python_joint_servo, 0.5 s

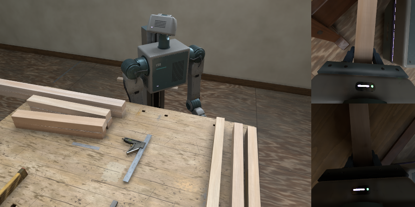R joints 1 -4 69 -35 -76 104, 425 -301 325, -3 -49 -87, -100 5 1, 43. L joints 4 0 69 28 -76 -100, 448 143 334, -3 -46 -89, -100 5 1, 49. Torso joints 554. Camera 1279 -687 1743, -71 36 -60, 46 89 0
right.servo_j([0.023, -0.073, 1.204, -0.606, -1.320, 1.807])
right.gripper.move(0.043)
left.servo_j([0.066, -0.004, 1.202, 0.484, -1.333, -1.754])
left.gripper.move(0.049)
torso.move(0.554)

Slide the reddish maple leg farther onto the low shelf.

right.servo_j([0.019, -0.069, 1.206, -0.573, -1.303, 1.805])
right.gripper.move(0.070)
left.servo_j([0.058, -0.006, 1.224, 0.469, -1.339, -1.748])
left.gripper.move(0.080)
